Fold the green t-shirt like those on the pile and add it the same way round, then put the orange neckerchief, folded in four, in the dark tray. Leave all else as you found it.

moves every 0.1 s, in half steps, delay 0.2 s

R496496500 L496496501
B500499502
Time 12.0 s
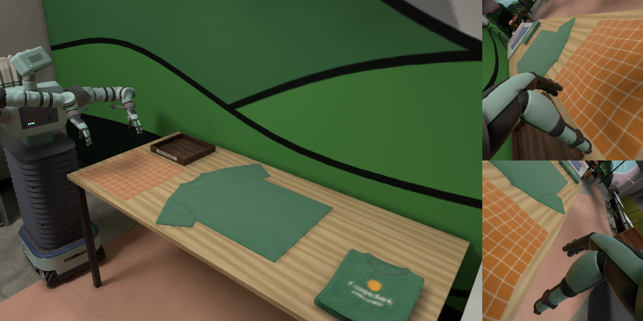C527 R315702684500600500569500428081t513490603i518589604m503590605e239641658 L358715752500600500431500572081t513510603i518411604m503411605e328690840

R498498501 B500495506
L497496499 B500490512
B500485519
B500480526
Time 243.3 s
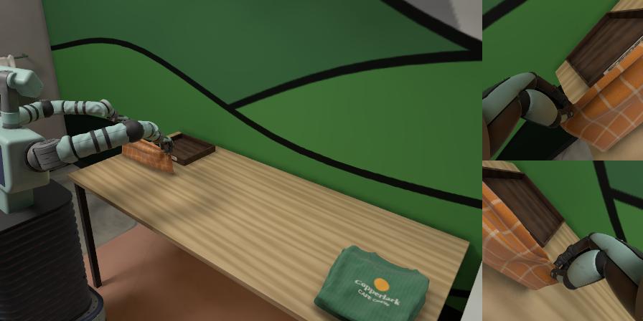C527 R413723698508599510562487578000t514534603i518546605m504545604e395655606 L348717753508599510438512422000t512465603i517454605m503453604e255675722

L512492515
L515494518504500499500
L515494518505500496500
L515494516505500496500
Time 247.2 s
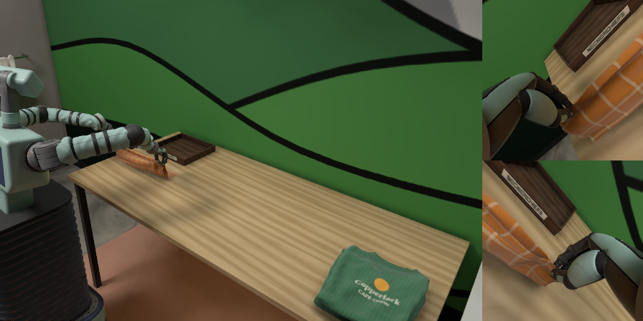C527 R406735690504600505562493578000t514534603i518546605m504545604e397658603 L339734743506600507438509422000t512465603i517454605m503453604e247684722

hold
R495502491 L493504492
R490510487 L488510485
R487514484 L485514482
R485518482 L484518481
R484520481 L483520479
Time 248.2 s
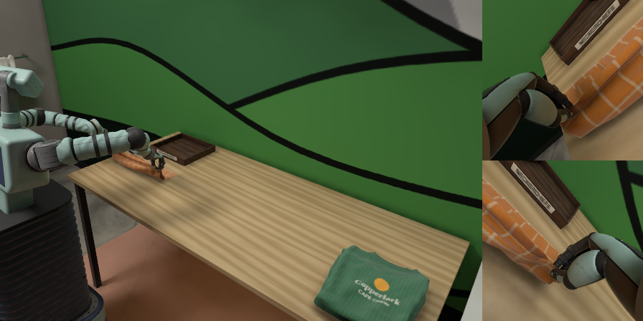C527 R402741685505600505562493578000t514534603i518546605m504545604e399661600 L334741737506599508438510422000t512465603i517454605m503453604e243688722

R483524479 L482524475505500496500
R484520481 L481522478505500496500
R486520482 L481520479505500496500
R488518485498502501500 L486516482
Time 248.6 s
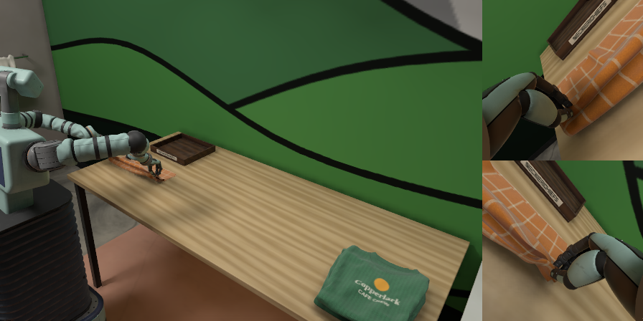C527 R399747680503600505562494579000t514534603i518546605m504545604e399664598 L330747732508599511439513422000t512465603i517454605m503453604e239691721

R489512489 L490512485504500499500
R495506491 L493506492
hold
hold
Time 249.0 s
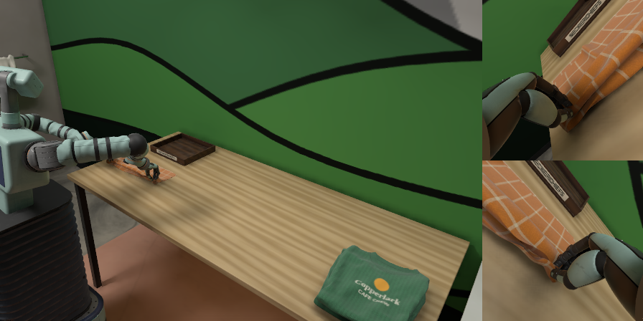C527 R396751677503600504562495578000t514534603i518546605m504545604e400667598 L327751728510599514439517423000t512465603i517454605m503453604e237695720

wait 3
R500496500 L498498501
hold
hold
L499496498
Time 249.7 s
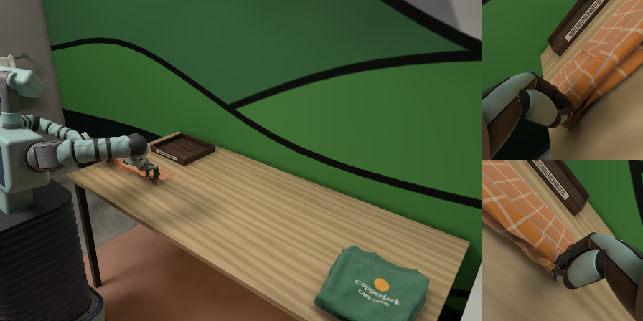C527 R396751677503600504562495578000t514534603i518546605m504545604e400667598 L327752728510598514439518423000t512465603i517454605m503453604e236695720

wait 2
R496498495t500506497i499495498m499502500 L496498495t502493497i500505497m500499499
R493498492498500501500t499491501i500509500m499513501 L493498492498500501500t501510501i500491500m500489501
R492498490t498480502i500518501m500516502 L492496490t500521502i500482501m500484501
R492498490499500503500t498479502i500519501m500517501 L492496490t500524502i500480501m500484501
R491498488t499486501 L493498492t500515501i500488500
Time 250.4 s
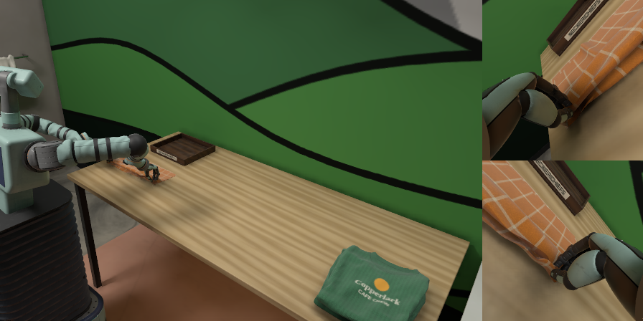C527 R395752676503600503562496578008t514531603i518550604m503552604e400667598 L326752727510599513439517423007t513468603i518450604m503447605e236695720

R492498490498498501500i500504500 L495498491
R492498490498500501500 L494498490498500501500
R492496490498500501500 L492498490
R492496490498500501500 L492498490
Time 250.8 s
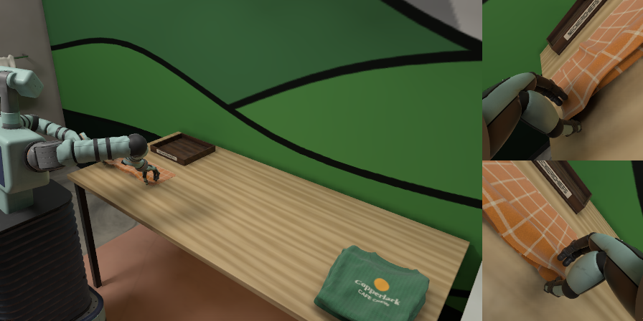C527 R394752675502600502562497579039t512514604i518566605m504565605e400666597 L325752726510599513439517423040t513486605i518434605m503434605e235696720

R492498490499500503500 L492498490
R492498490499500503500 L492498490498500501500
R492498490498500501500 L493498492
R492498490498500501500 L493498492
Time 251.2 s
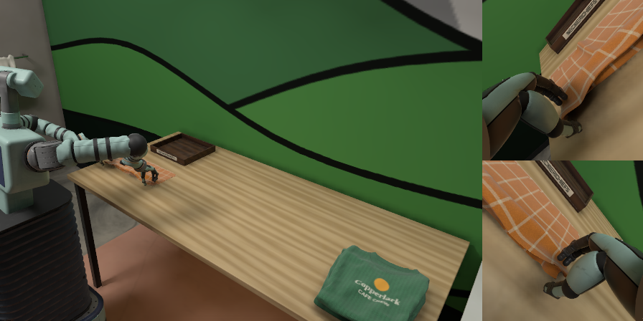C527 R392752672500600501562499578040t512513604i518565605m503566605e400666596 L323752724510599512439516422041t513487605i518434605m503434605e233696720

R492498490498500501500 L495498491501500502500
R492498490498500501500 L494498490499500503500
R493498492499500503500 L492498490
R495498493
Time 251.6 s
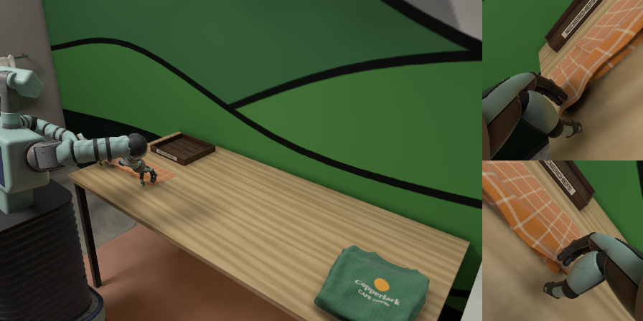C527 R391752671500600500562500578040t512513604i518565605m503566605e400666595 L322752723509599512439515422041t513487605i518434605m503434605e233696720

R499496496498500501500
R499496498
hold
hold
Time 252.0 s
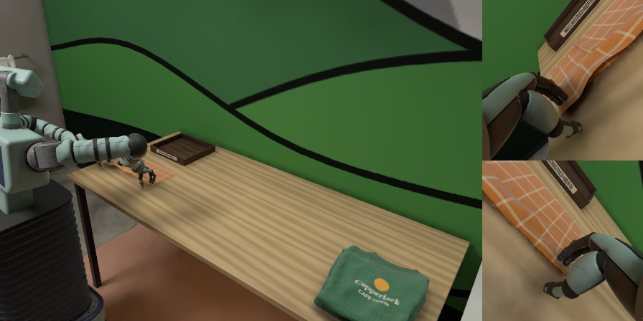C527 R390752670499600499562502578040t512513604i518565605m503566605e401665595 L321752721508599511439514422041t513487605i518434605m503434605e232696720

R497488497 L498480494
R497476497 L496464491e500480506
R496470495 L496456489e501474508
R496468495 L498454488
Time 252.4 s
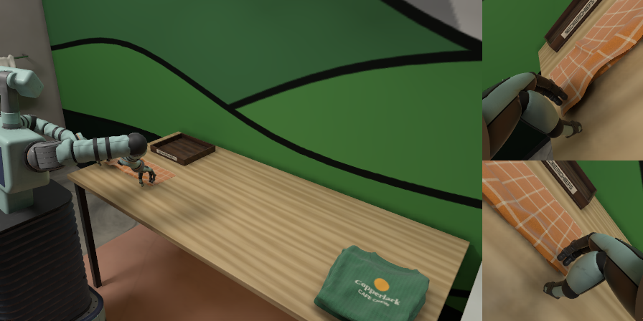C527 R390751670498600499562502578040t512513604i518565605m503566605e401665595 L321750721508599511439514422041t513487605i518434605m503434605e232696720

R494466496 L503458490500504500500
R492464497 L505460492499510503500
R492466495500502500500 L509460490497514503500
R490466495500506500500 L513460490497518503500
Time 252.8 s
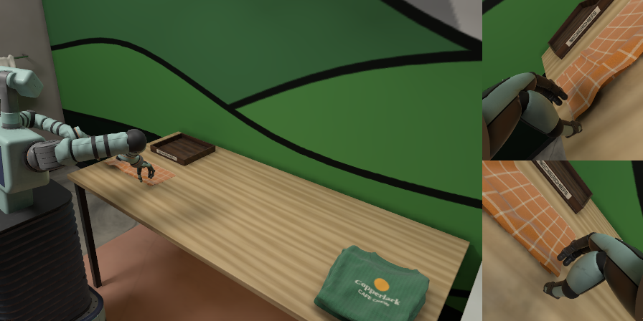C527 R389744669499600499562502578040t512513604i518565605m503566605e401660593 L321741719508599511437514424041t513487605i518434605m503434605e232691721

R486464497500508500500 L518460491497522503500
R485464499500510500500 L524462489497522503500
R479464502502512499500 L529462487497522503500
R476464505499512498500 L533464485497522503500
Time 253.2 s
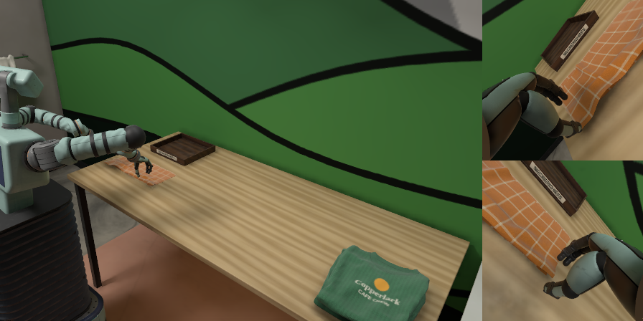C527 R386736669499600499567502575040t512513604i518565605m503566605e400654593 L326732717507600507425510435041t513487605i518434605m503434605e234683723

R474466506499510498500 L537468486498522505500
R471468507500510500500 L540470487498522505500
R469470510500510500500 L544472485497522503500
R468470510500510500500 L548476486497520503500
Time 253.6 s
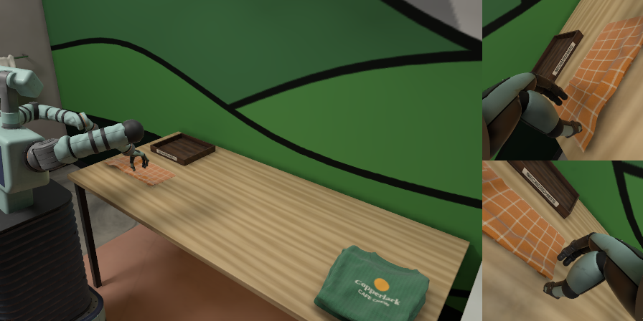C527 R380729670499600500573501569040t512513604i518565605m503566605e398650597 L334725714504600504414505449041t513487605i518434605m503434605e241679724

R466474511500510500500 L548480486497518503500
R466476513500510500500 L549484488498518501500
R468478512502508499500 L549488488498518501500
R469480510502508499500 L547490488499516503500
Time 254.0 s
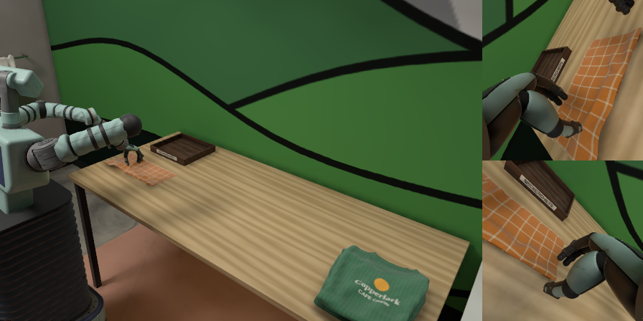C527 R374724673499600500577501563040t512513604i518565605m503566605e395647602 L344722711501600502408502461041t513487605i518434605m503434605e249678723

R473484508500508500500 L541492490498512501500
R478486509 L536494493498510501500
R486492503499502498500 L519496495500506500500
R493496498
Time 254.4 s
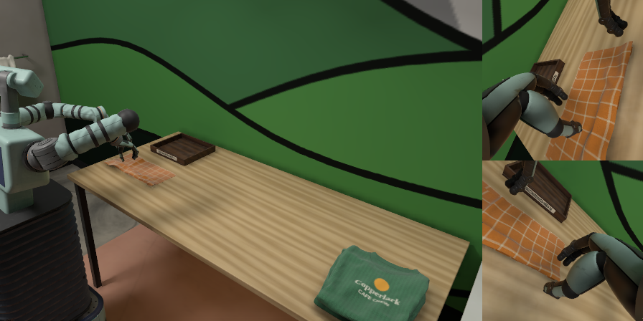C527 R368720676499600500581500558040t512513604i518565605m503566605e391644609 L355720709500600500404500472041t513487605i518434605m503434605e260678720

L499496498
R499496498
B500501500
B499505497
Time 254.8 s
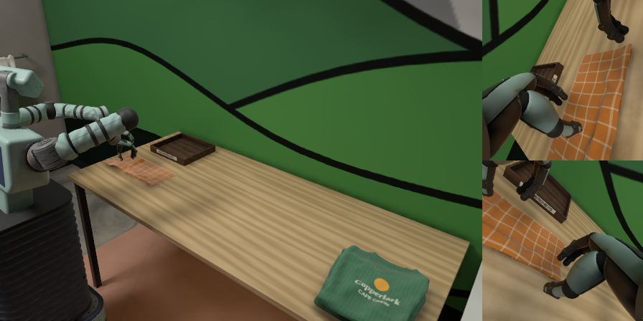C527 R367720676500600500581500558040t512513604i518565605m503566605e391644609 L356720709500600500404500473041t513487605i518434605m503434605e261678720

B497513491
B495523484
B493532478
B491539473
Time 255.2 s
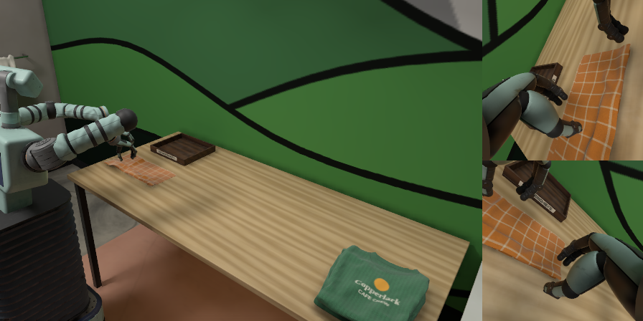C527 R365720675500600500583500556040t512513604i518565605m503566605e386644609 L355720709499600501403500476041t513487605i518434605m503434605e259678723

R493496503500500500500 B490547468
L497498499 B489553463
B488558460
B488562458
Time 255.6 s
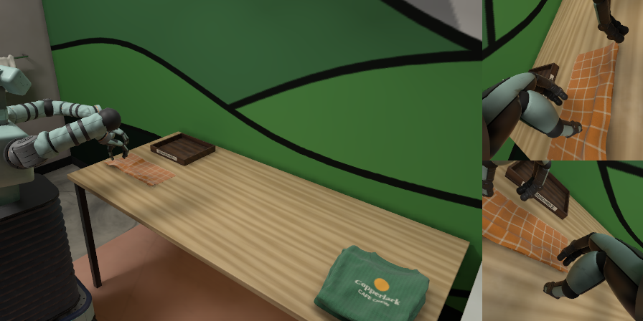C527 R354720676500600500587500549040t512513604i518565605m503566605e373644608 L347720710500600500401500484041t513487605i518434605m503434605e254678731

B488565455
B487566454
B487565455
R499498498 B487563457
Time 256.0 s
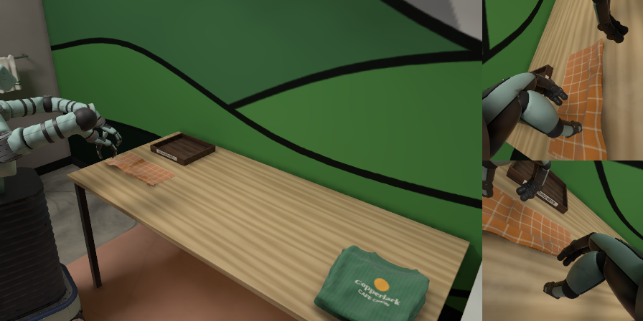C527 R340720678500600500593500537040t512513604i518565605m503566605e350644608 L337720713500600500400500497041t513487605i518434605m503434605e248678745

B488560459
B489556462
B490550465
B491543470
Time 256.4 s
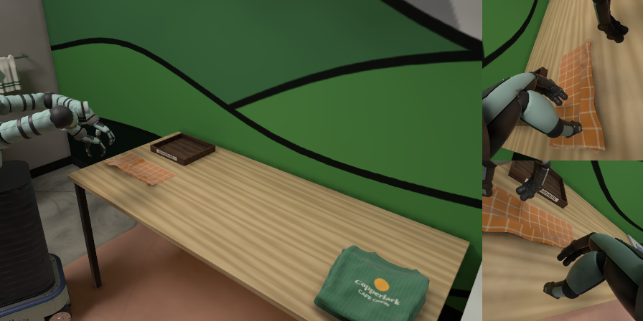C527 R324720684500600500597500523040t512513604i518565605m503566605e320644613 L326720719500600500401500512041t513487605i518434605m503434605e243678765

B492536476
B494527481
B496518487
B498508494
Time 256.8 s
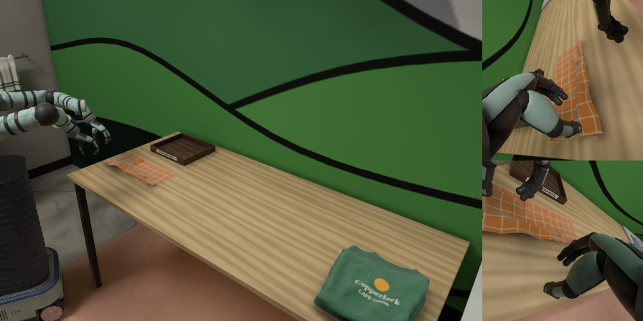C527 R315720687500600500599500515040t512513604i518565605m503566605e307644617 L320720722500600500402500520041t513487605i518434605m503434605e241678774

B500505497
B503510493
B506518486
B508527479
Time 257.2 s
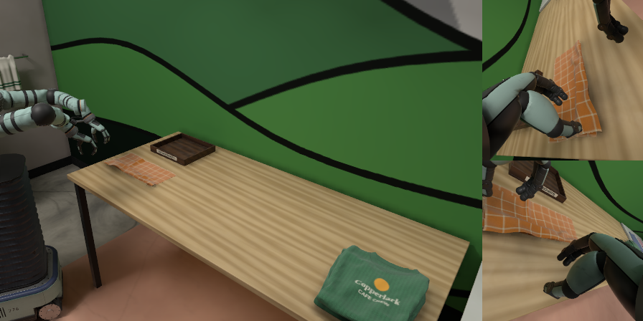C527 R315720687500600501599500513040t512513604i518565605m503566605e304644618 L321720722500600501402500522041t513487605i518434605m503434605e242678777

B510535473
B513543467
B515549462
B517554457
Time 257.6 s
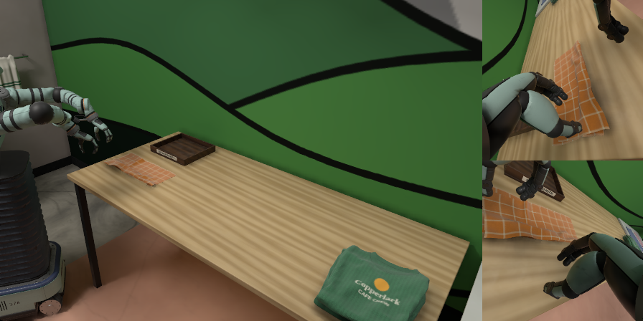C527 R315720694500600500600500505040t512513604i518565605m503566605e299644626 L323720728500600500404500530041t513487605i518434605m503434605e250678789

B519558454
B520562452
B520563451
B520564451
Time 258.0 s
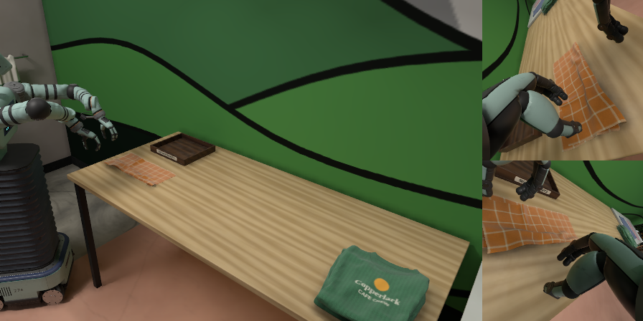C527 R316720702500600500600500493040t512513604i518565605m503566605e293644634 L329720734500600500409500541041t513487605i518434605m503434605e261678802

B520564451
B520561452
B519558455
B517554458
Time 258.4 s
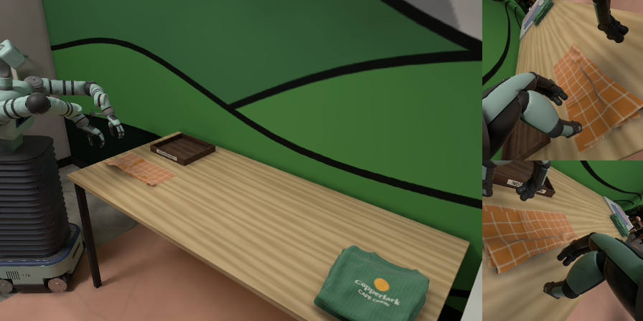C527 R320720714500600500597500476040t512513604i518565605m503566605e284644653 L338720744500600500417500556041t513487605i518434605m503434605e285678823

B515548462
B513541468
B510534473
B507527479
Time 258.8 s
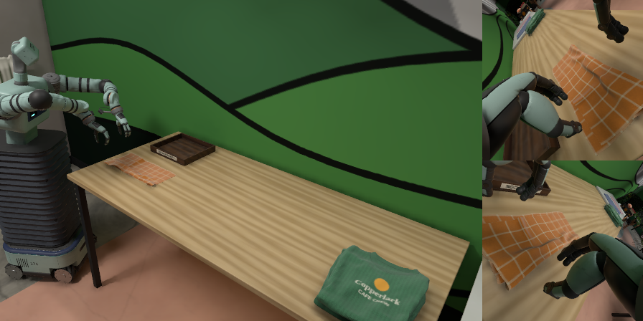C527 R323720721500600500594500465040t512513604i518565605m503566605e281644662 L344720749500600500424500565041t513487605i518434605m503434605e298678832

B505518486
B503509494
hold
hold
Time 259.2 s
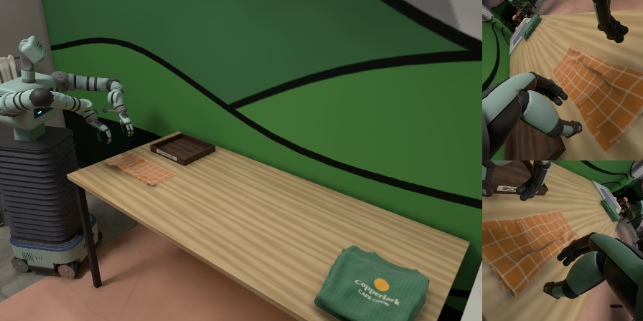C527 R325720724500600500592500460040t512513604i518565605m503566605e280644669 L348720751500600500427500569041t513487605i518434605m503434605e308678837

hold
hold
hold
R500506504t500497500i500503500m500503500 L499506503t500497500i500503500m500504500
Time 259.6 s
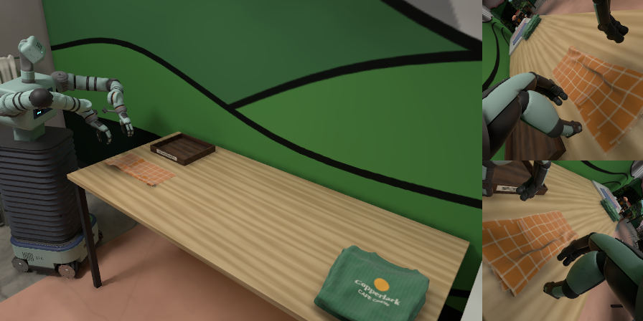C527 R325720724500600500592500460040t512513604i518565605m503566605e280644670 L347720750500600500427500569041t513487605i518434605m503434605e308678838

R498516505500498500500t500495500i500505500m500505500 L498514501t500494499i500502500m500502499
R497520503499498498500 L498520501500502500500t501488498i500506499m500503499
R500524504499498498500 L498524501t500499500i500501500m500501500
R498528507 L499528503499502498500t500495499i500504500m500503500
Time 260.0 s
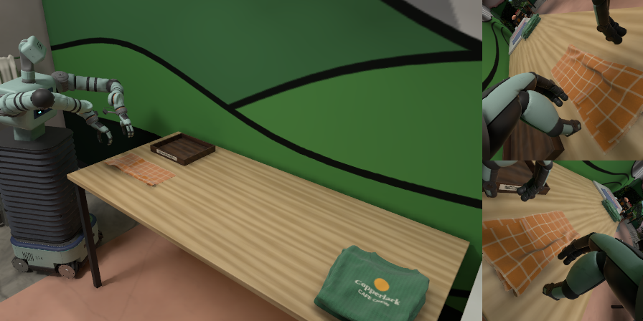C527 R325723725500600500592500461046t512510605i518569605m503569605e281645670 L348723751500600500428500569034t513483604i517436605m503436605e308679838

R499530509499498498500 L501532504t499505501i500499501m500500501
R499532509499496498500 L501532502500502500500
R498532507499496498500 L499534503500502500500
R498532507 L498534501t500502500
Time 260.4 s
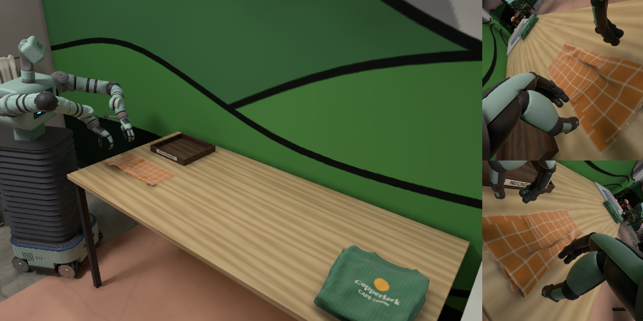C527 R325731726501600499593499463049t512508604i518570605m503571605e284651673 L348731751500600500429500570032t513482604i517438605m503438605e307684838

R498532507499498498500 L499534503500502500500
R498532507499496498500 L499532503
R497532508 L499530503499502498500
R498528507501498497500 L498528501
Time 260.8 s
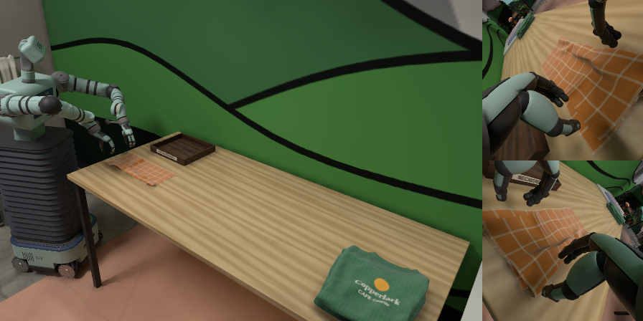C527 R326739728502600499594498465050t512508604i518570605m503571605e286656675 L348739752500600500430500571034t512484604i518438606m503437606e306689838

R498524507501498497500 L500526500
R498520505499498498500 L498522501498502501500
R498518505 L499516503
R499508503e504504509
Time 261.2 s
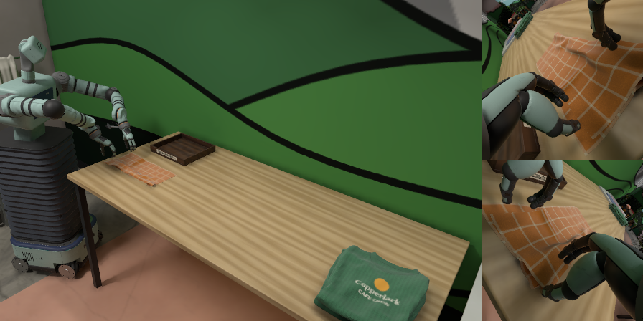C527 R326745729503600499594497466050t512508604i518570605m503571605e288661677 L349746752500600499431501572034t512484604i518438606m503437606e305693838

L498500501
R497496499500498500500
R496498500
hold
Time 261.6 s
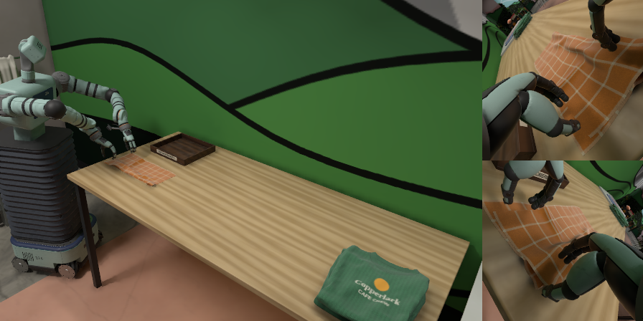C527 R326746730503600499594496467050t512508604i518570605m503571605e288661678 L349747752500600499431501572034t512484604i518438606m503437606e305694838

hold
R500502500 L497500499
R500506500 L497504499
R499508498 L497508499
R499510498 L499510498
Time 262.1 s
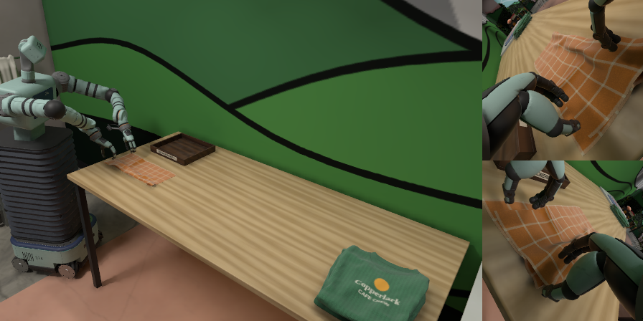C527 R326747730503600499594496467050t512508604i518570605m503571605e288661679 L349747752500600499431501572034t512484604i518438606m503437606e305694838

R499512498501500502500 L500512500
R501512497e503506507 L500512500499500498500
R499512498e504500511 L497512499
R500512500e504504511 L497512499
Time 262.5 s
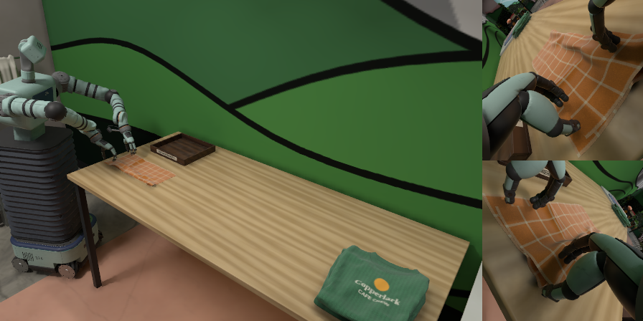C527 R326750730502600499594497467050t512508604i518570605m503571605e288663679 L349750752500600499431501572034t512484604i518438606m503437606e304696837

R500512500e503508507 L500512500
R499510498 L500512500
R499510498501500502500 L497510499
R499508498 L497506499
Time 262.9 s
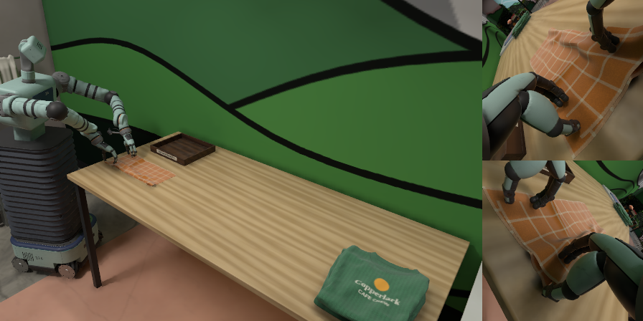C527 R327753729502600499594498467050t512508604i518570605m503571605e289663681 L349754752501600498431502572034t512484604i518438606m503437606e304698836

L497504499
hold
Lm501500500
Rt501500500m500500501 Lt502500501
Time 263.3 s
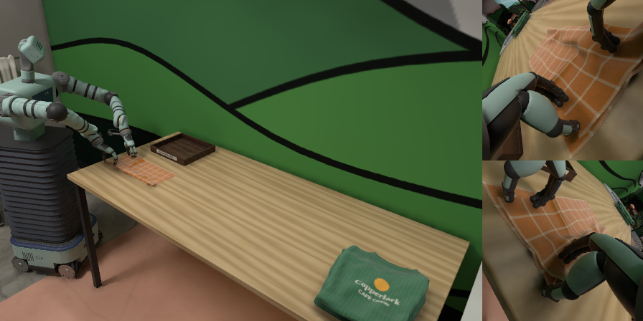C527 R327755729501600499594498467050t512508604i518570605m503571605e289665681 L349755751501600499431502572034t512484604i518438606m503437605e303698836

hold
Rt501504500i500497500m500498501 Lt502498501i500504500m500503500
R500502500t500506500i500495500m500495500 Lt501495500i500506500m500505500
R500504500 Lt501494500i500506500m500505500
R497504499t500505500i500495500m500495500 Lt501493500i500506500m500505500
Ri500495500m500495500 Li500506500m500505500
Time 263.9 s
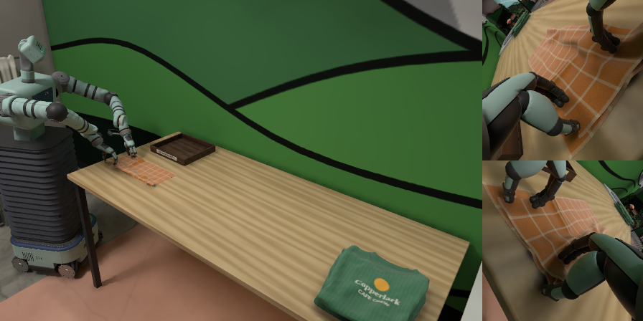C527 R327755729502600499594498467046t513510604i518568605m503569605e289665681 L349755751501600499431501572031t511484605i517441606m504440605e303698835

Ri500495500m500495500 Lt501493500i500506500m500505500
Rt500505500i500495500m500495500 Lt501493500i500506500m500505500
Ri500494500m500495500 Lt501492500i500507500m500505500
Rt500505500i500494500m500496500 Lt501494499i500507499m500505499
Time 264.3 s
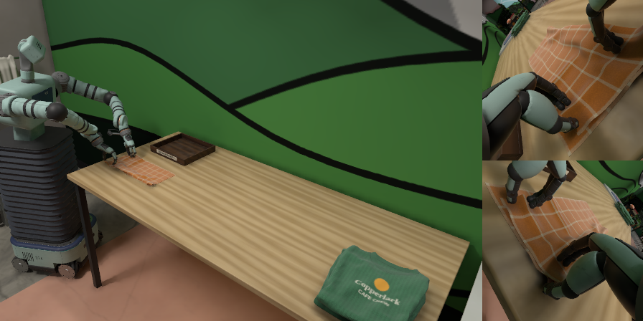C527 R327755729502600499594498467038t513512605i518563605m503563605e289665681 L349755751501600499431501572019t511479605i517449606m504447605e303698835

Rt500505500i500494500m500496500 Lt501497499i500508499m500506500
Rt500505500i500494500m500496501 Li500507499
Rt500506500i500493500m500496501 Li500507498m500505500
Rt500506500i500493500m500495500 Li500502499m500506499
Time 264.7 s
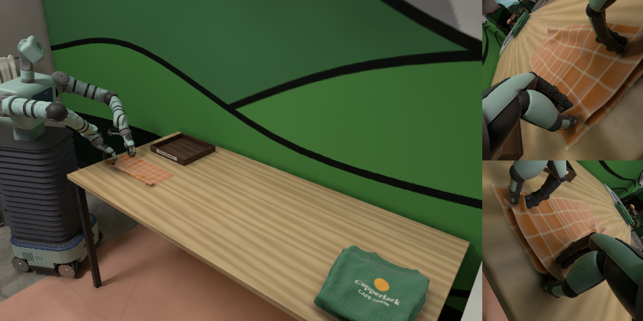C527 R327755729502600499594498467032t513514605i518558606m503559605e289665681 L349755751501600499431502572011t511477605i518454606m504452605e303698835

Rt500506500i500492500m500494500 Lm500506500
Rt500506500i500497499m500494500 Lm500505500
Rt500506500m500494500 Lt501493499i500502499m500501499
Rt500506500m500494500 Lt502485496i499508497m500502497
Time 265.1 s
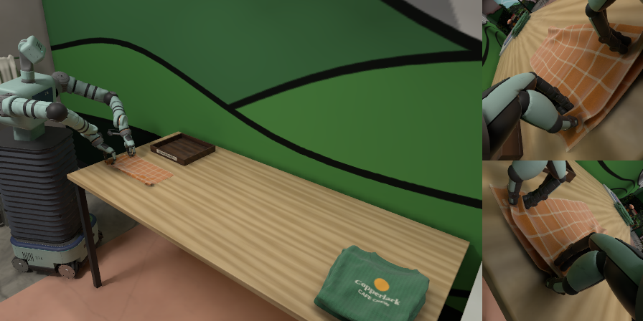C527 R327755729502600499594498467020t513521605i518553606m503553606e289665681 L349755751501600498431502572008t512478605i518457605m504457605e303698835

Rt500506500m500495500 Lt503478493i499512495m500505497
Rt500507500m500494500 Lt503478492i498512495m500506497
Rt500508499m500494500
Rt500510499m500496500 Lt502479492m501506497
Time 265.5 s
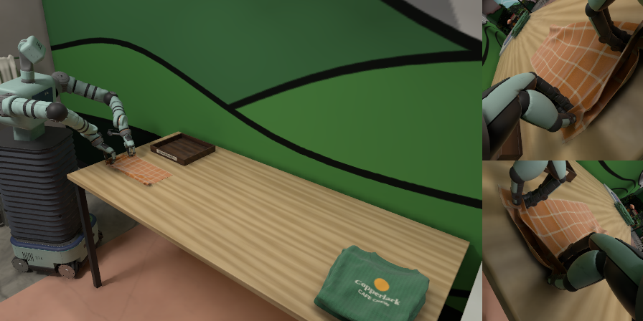C527 R327755729502600499594498467011t513525605i518551605m503546606e289665681 L349755751501600498431502572000t513473604i520461604m504459604e303699835

Rt500510499m500500499 Lt502478492m501507497
Rt500506498i500499500m500498499 Li495510495
Rt501513495i499494498m500494498
Rt502520492i499489497m501491497 Lt502478492
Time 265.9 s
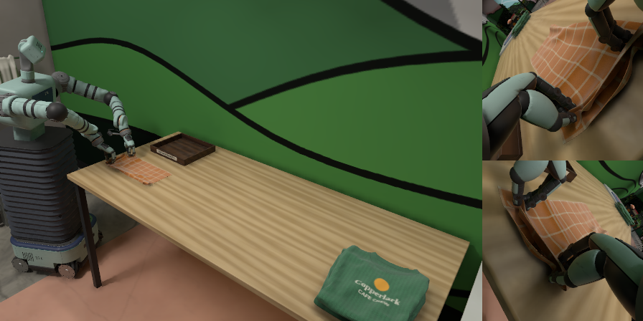C527 R327755729501600499595498467006t512529606i518551605m503545606e289665681 L349755751501600498431502572000t513473604i521462604m505460605e303698835

Rt503524490i499487495m501490496 Li498513494m499507497
hold
hold
Lt504476491i499513493
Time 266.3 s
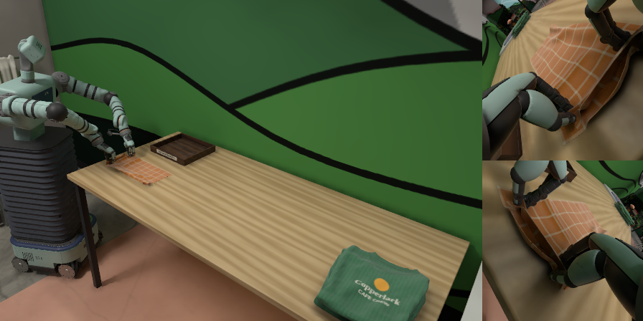C527 R327755729502600499594498467000t513532605i517546604m504542605e289665681 L349755751501600498431502572000t512473604i517461604m503461605e303699835

hold
hold
R500496496 L503496501
R502486495 L504486500i498514493
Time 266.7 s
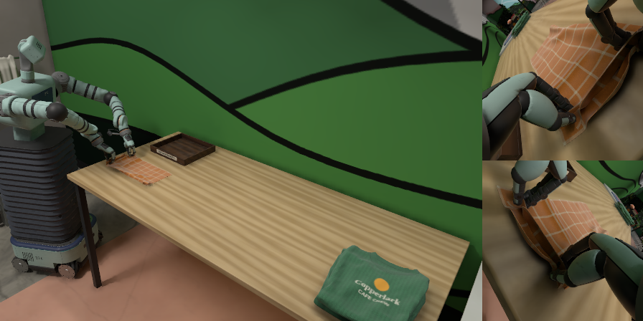C527 R327755729501600499594498467000t513532605i517546604m505542605e289665681 L349755751501600498431502572000t512472605i518460605m502461605e303699835

R505476496 L506474500
R502468495 L504466499
R502462495 L503462497
R504460494499500498500 L505460496499500498500
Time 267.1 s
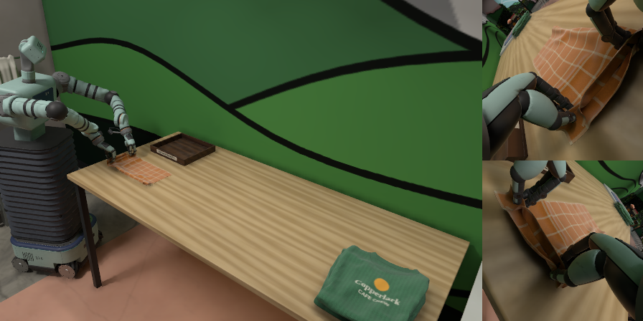C527 R328752728501600499594499467000t513532605i517546604m505543606e289663680 L351752751501600499431502572000t512472605i518459605m502461605e304697836

R509462490 L509460495499500496500
R511462489499502498500 L512460493
R513462489499500496500 L513460490497500499500
R510462487499500496500 L512462491
